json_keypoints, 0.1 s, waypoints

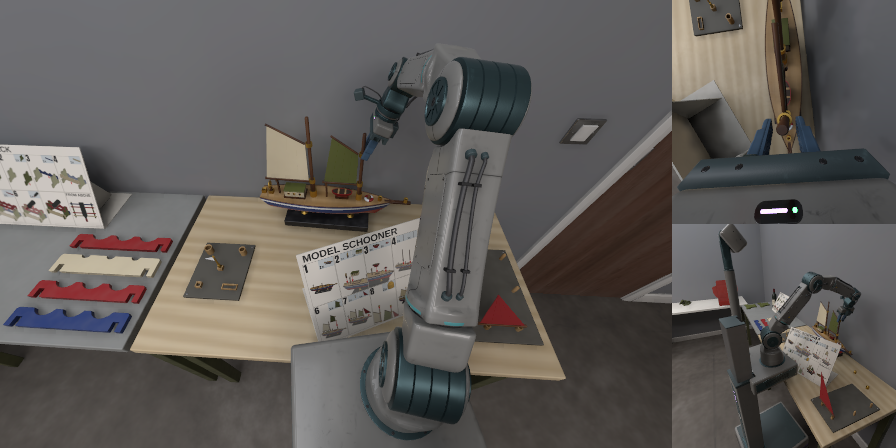R 645 -34 326, 7 34 -94, 97 -22 -1, 33. Base. Head -7 51. Camera 0 140 801, 62 -8 -78, -13 -99 0
{"arm": {"points": [637.5, -74.6, 438.6, 619.7, -28.1, 326.3, 671.2, -39.9, 325.6]}, "base": [0.0, 0.0, 0.000], "head": [-0.129, 0.889]}

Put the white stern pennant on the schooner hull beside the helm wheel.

{"arm": {"points": [623.8, -82.1, 465.3, 607.2, -36.5, 352.4, 658.6, -48.6, 352.4]}, "head": [-0.129, 0.887]}
